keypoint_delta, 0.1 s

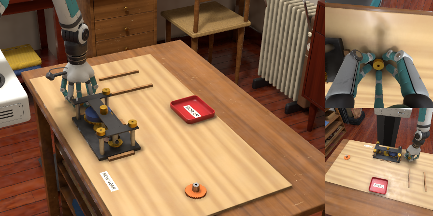R -270 963 1594, 0 100 -1, 40 1 92, 40, tips 0 -28 147, 27 -9 147, 16 23 147, -16 23 146, -27 -9 147. Base. Camera 1748, 1 53 85, 100 -1 0

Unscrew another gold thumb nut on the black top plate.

R499485500495500508508500491t500501500i499500500m500500500r500499500l500500500 B500500500
